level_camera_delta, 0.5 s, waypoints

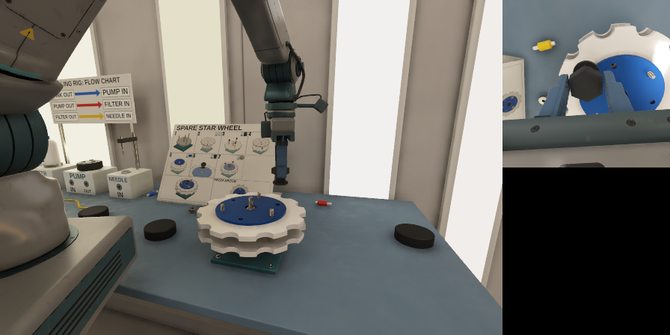R 66 137 560, 0 100 1, -2 1 -100, 40. Base. Camera 1172, -1 23 97, 100 2 0

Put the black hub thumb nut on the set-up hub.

R428498446500470501490 B500500500
